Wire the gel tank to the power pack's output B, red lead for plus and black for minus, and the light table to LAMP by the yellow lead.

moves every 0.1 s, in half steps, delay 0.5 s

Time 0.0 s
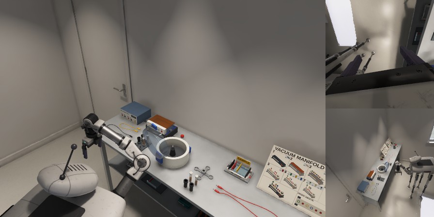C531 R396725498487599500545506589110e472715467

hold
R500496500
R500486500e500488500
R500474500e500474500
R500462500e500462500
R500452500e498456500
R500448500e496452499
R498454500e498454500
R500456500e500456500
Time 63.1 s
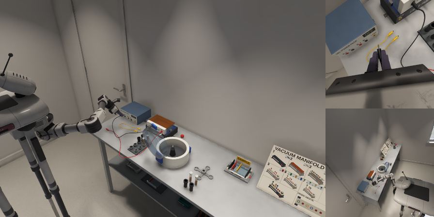C531 R413757646550582529551500414011e389705540

R503512507500496500500
hold
R500502500
hold
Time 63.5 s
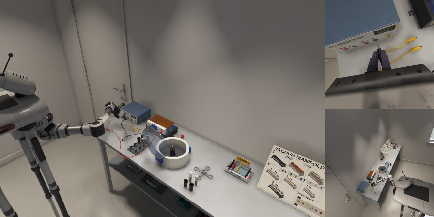C531 R418774660541581543572500431011e391717546

hold
R505516505
R509532509
R510538512
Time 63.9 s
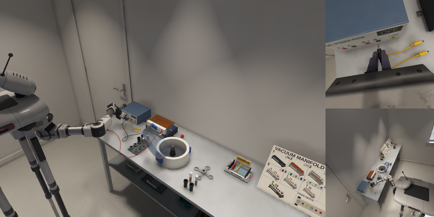C531 R418777662538581545576500434011e391719547

R510530512500498500500
R510518512
R510508512
R510502512
R510500512
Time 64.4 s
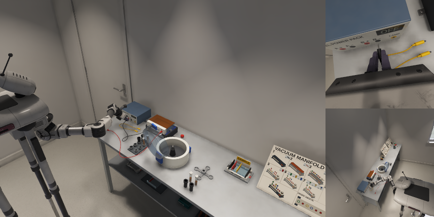C531 R419781663538581544575500434011e391721549

R510498514
R515498519
R516502517
R516502517
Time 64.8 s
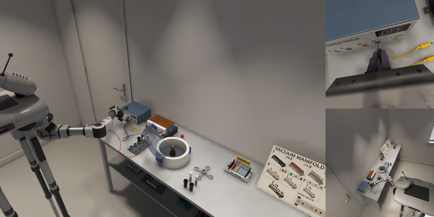C531 R422785666538581545576500435011e391724552

hold
R514502514
hold
hold
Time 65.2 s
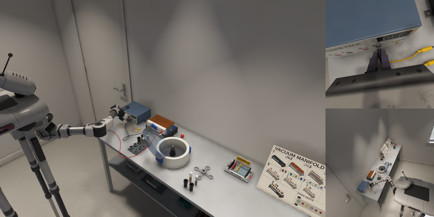C531 R423785668538581544576500435011e391724554

R504502503
R498502498
hold
R496502497
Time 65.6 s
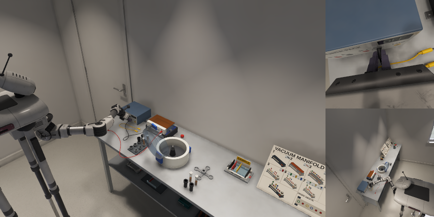C531 R424785669537582544576500435011e391724556

hold
hold
R498500498
R500500500498500502518
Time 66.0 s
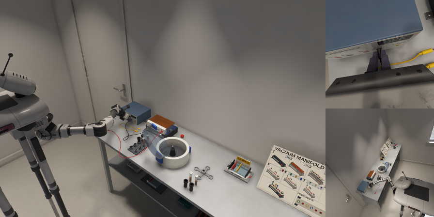C531 R424785669538581545576500435011e391724555

hold
hold
hold
hold
hold
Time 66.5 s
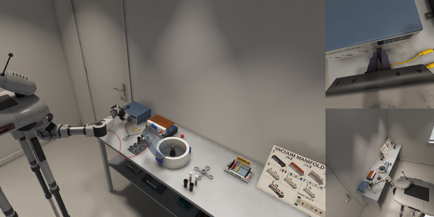C531 R424785669538581545576500435011e391725555

hold
hold
R491482491
R481464479500498500500
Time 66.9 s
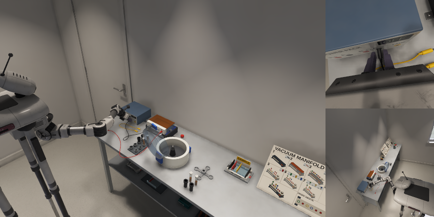C531 R424785669538581545576500435028e391724555

R470448469500486500500
R465448464500472500500
R458464461500456500500
R450486460498444502500
R446498457498438502500
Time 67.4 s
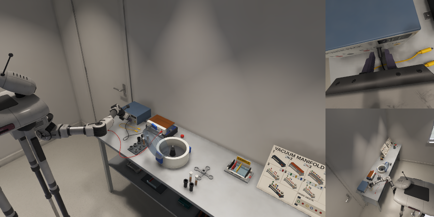C531 R422781667538581545576500435029e391722552

R446500457498438502500
R444502455498438502500
R445502453498438502500
R445504451500436502500
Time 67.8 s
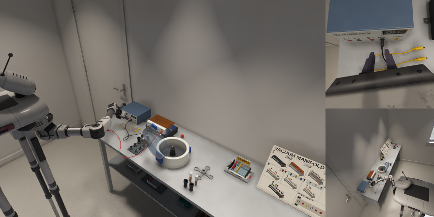C531 R414773659524581553592500460029e391719539

R445504451500436502500
R445508451498438502500
R449510453498438502500
R456516459498440502500
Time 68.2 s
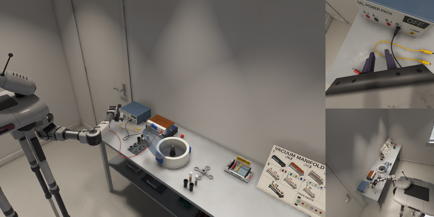C531 R403773651502582558600499498029e389721530

R465522464498446502500
R475524476498458500500
R486522486498472500500
R495514495500486500500
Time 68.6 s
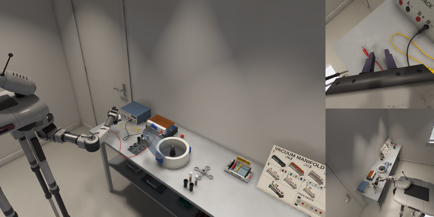C531 R392774640476582553591499542029e387728523

hold
R500502500
hold
R497502504
